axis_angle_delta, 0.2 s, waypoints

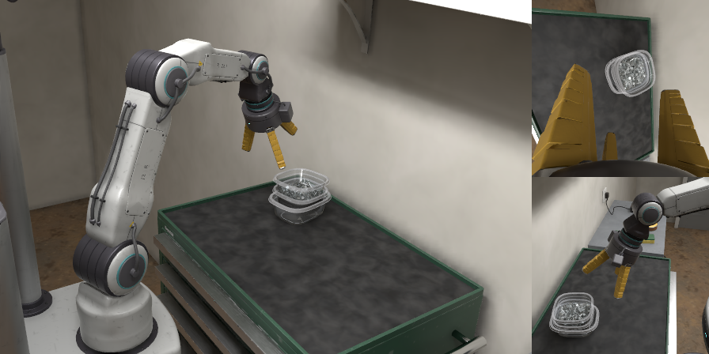R 531 173 214, 40 15 -90, 90 14 42, 101. Camera -234 -910 754, 51 75 -42, 83 -55 3

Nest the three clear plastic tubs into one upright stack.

done
